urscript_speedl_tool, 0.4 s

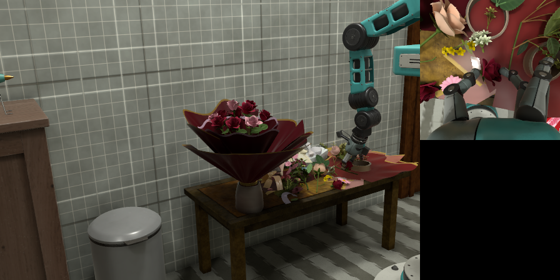R 531 549 1570, -19 91 36, 72 -11 68, 33, tips 0 -25 122, 19 81 113, 0 23 123, -19 84 111. Camera 604, -1 25 97, 100 6 0

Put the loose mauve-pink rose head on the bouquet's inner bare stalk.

speedl(in_tool([-0.008, 0.000, 0.008, -0.07, 0.66, 0.07]), a=5)
rq_move(183)
set_thumb([0.000, 0.000, 0.000])
set_index([0.000, 0.000, 0.000])
set_middle([0.000, 0.000, 0.000])
set_ring([0.000, 0.002, -0.003])
